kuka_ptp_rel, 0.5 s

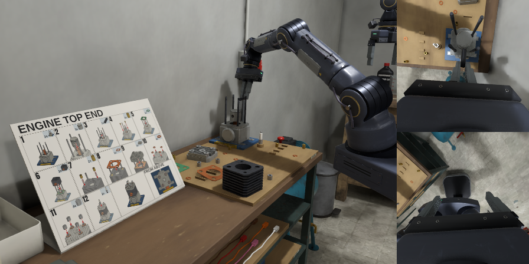R joints -14 5 20 100 -18 88 36, 340 -125 1210, 0 0 -100, 0 -100 0, 110. L joints 5 53 5 45 -40 94 129, 595 345 1055, -21 28 -94, 81 59 0, 11. Torso joints 577. Base. Camera -724 959 1298, 92 -28 -27, -29 -96 0

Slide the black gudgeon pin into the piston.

L: PTP_REL {A1 1.41, A2 2.74, A3 -1.14, A4 4.07, A5 0.27, A6 -6.67, A7 2.51}
L: GRIP(0.0)
